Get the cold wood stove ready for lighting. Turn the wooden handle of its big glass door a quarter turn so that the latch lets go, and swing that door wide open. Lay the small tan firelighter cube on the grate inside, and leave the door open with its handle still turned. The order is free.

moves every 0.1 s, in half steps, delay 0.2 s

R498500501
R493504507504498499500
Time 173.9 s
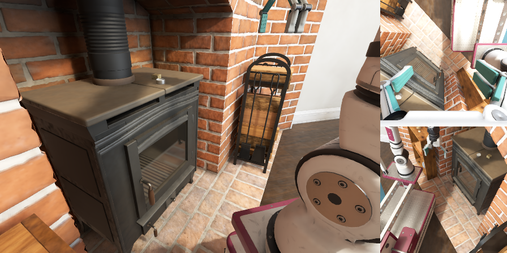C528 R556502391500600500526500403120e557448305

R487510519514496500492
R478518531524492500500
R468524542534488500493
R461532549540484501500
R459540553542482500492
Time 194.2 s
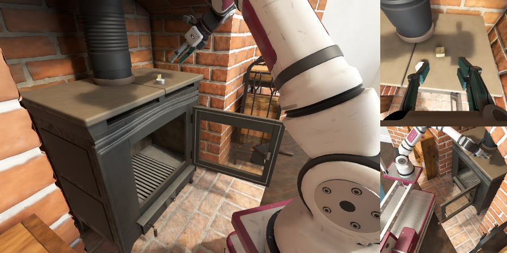C528 R484526453433567531542500591062e516472350

R438544520
R456544517501500502497
R468538513
R477530509
R486516505
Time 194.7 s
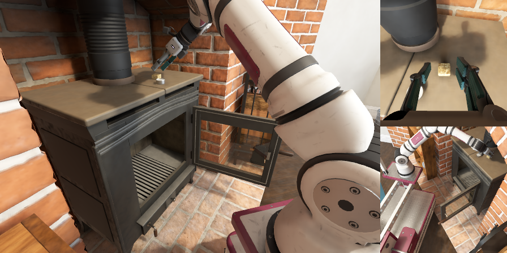C528 R463536459430567524533500594054e509483358

hold
hold
R498508501500500500491
R498514501500500500472
hold
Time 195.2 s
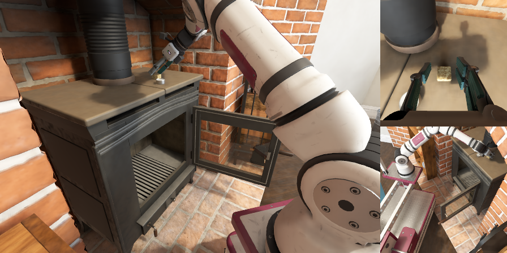C528 R460540460430567525533500594055e508486359

hold
hold
hold
R498502501500500500494
hold
hold
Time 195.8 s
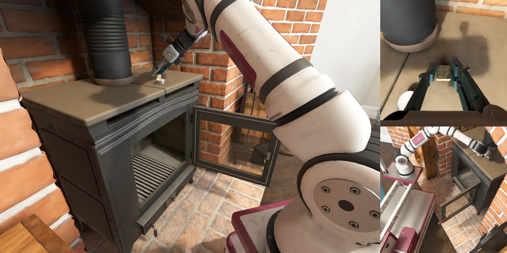C528 R460542460430567525533500594031e507486360

R500480503
R504458499
R531450481
R558456461500502500500
R577468450500504500500e526436443
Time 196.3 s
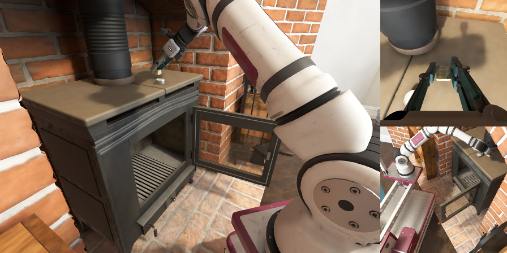C528 R461535459430567525533500594031e508484359

R585488444499504498500
R588510440500504500500
R586528441498504501500
R577548446
R570566450497502500500
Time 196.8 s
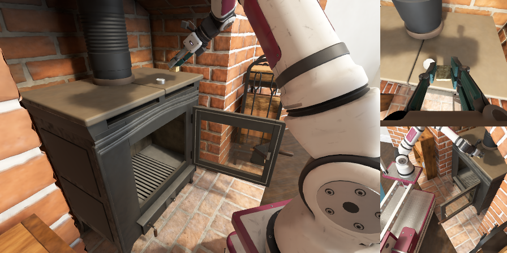C528 R484531444430565529537499593031e516469345

R556582455497504502500
R545592460
R530600469498502501500
R519606474498502501500
R504608482498502501500e477540543
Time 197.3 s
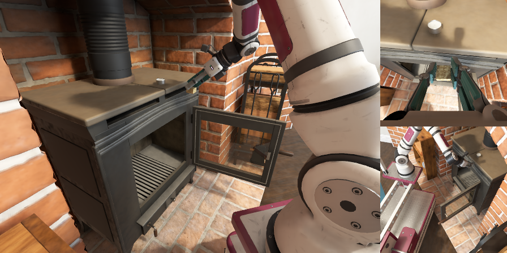C528 R500551432429564530540501592031e522465343

R496608488e470550548
R486610490498502501500
R481606494
R473608497
R466604500500502500500
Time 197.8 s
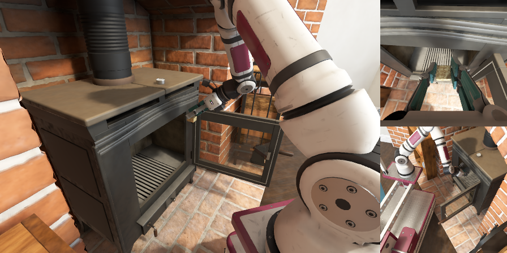C528 R501578428428563530541503591031e516477356

R460604502
R457598506500504500500
R452600505
R449598507500504497500
R443598509
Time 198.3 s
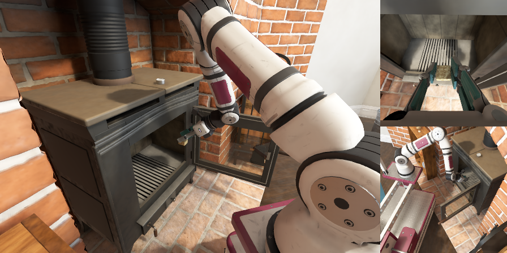C528 R490609428429563531543504590031e506497368

R438592510500504497500
R435588509
R434586510502504499500
R429588511502506496500
R429584511
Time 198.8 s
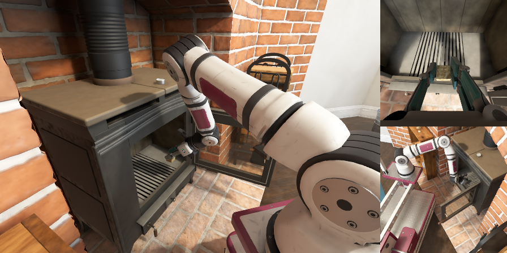C528 R474635430430564533545503589031e496518372

R432580511502504496500
R435576512502506496500
R450564513
R466552512
R480542507e501534502
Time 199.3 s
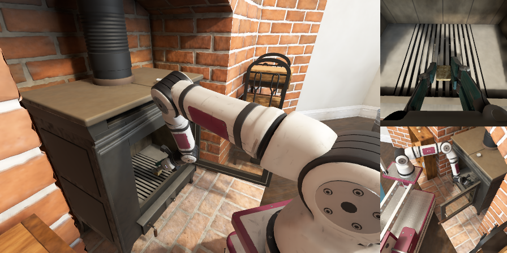C528 R456657433434565537549501587031e488539370

R491530504e503520505
R497524502
R498518501
R498510501
R500506500500500497500
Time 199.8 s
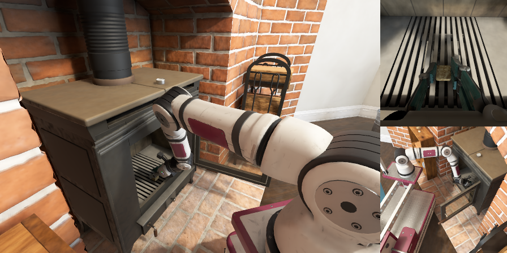C528 R453667434434565537549500587031e488550370

hold
R500506500
R500502500500500500500
hold
R498502501
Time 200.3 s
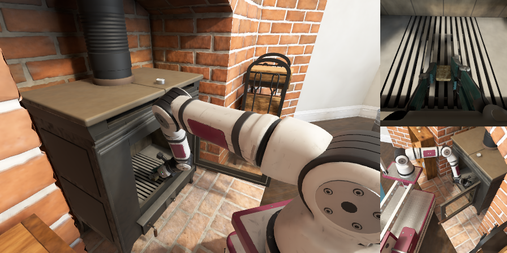C528 R453667434434565538549499587031e488550370

hold
R498502501500500500521
hold
hold
hold
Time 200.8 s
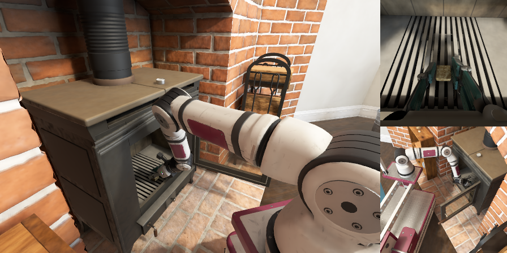C528 R453667434434565538549499587044e488550370

hold
R504488499499500498500
R511470495
R521454488
R530446484
R543440477498500501500
